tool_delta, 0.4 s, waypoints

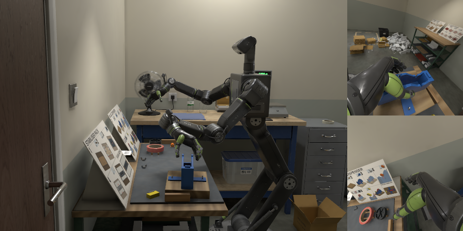R -137 291 2252, -9 59 -80, -94 22 26, 96, tips 15 -12 123, 21 106 124, 4 106 125, -13 107 122, -28 104 102. L 67 402 1343, -5 66 -75, -100 2 8, 69, tips 15 -5 125, 21 -89 126, 4 -89 125, -13 -89 122, -28 -91 109. Base. Camera 556, 0 17 99, 100 -2 0

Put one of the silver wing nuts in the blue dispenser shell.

R500500500t500500500 L538500456500500500501t500500500i500500500m499499500r500499500l500500500 B500500500
